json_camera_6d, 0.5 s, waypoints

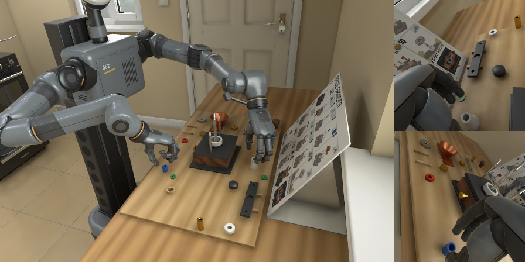R -109 92 929, 7 85 52, 88 -30 37, 28, tips 17 24 124, 26 69 125, 6 69 124, -13 40 67. L 182 66 910, -7 86 50, -32 -49 81, 56, tips 16 -10 123, 27 -83 125, 6 -83 124, -13 -40 67. Base. Camera 610, -7 -85 -52
{"right": {"position": [-0.109, 0.092, 0.929], "rotation": [-0.474, -0.434, 0.766, 0.878, -0.302, 0.372], "gripper": 0.028, "thumb": [0.017, 0.024, 0.124], "index": [0.026, 0.069, 0.125], "middle": [0.006, 0.069, 0.124], "ring": [-0.013, 0.040, 0.067]}, "left": {"position": [0.182, 0.066, 0.910], "rotation": [-0.944, 0.108, -0.312, -0.323, -0.495, 0.807], "gripper": 0.056, "thumb": [0.016, -0.010, 0.123], "index": [0.027, -0.083, 0.125], "middle": [0.006, -0.083, 0.124], "ring": [-0.013, -0.040, 0.067]}, "base": [0.000, 0.000, 0.000]}

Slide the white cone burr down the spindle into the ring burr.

{"right": {"position": [-0.109, 0.092, 0.929], "rotation": [-0.474, -0.434, 0.767, 0.878, -0.302, 0.372], "gripper": 0.028, "thumb": [0.017, 0.024, 0.124], "index": [0.026, 0.068, 0.125], "middle": [0.006, 0.069, 0.124], "ring": [-0.013, 0.041, 0.067]}, "left": {"position": [0.183, 0.085, 0.921], "rotation": [-0.944, 0.107, -0.312, -0.323, -0.495, 0.806], "gripper": 0.021, "thumb": [0.017, -0.028, 0.122], "index": [0.026, -0.069, 0.124], "middle": [0.006, -0.068, 0.124], "ring": [-0.013, -0.040, 0.066]}, "base": [0.000, 0.000, 0.000]}
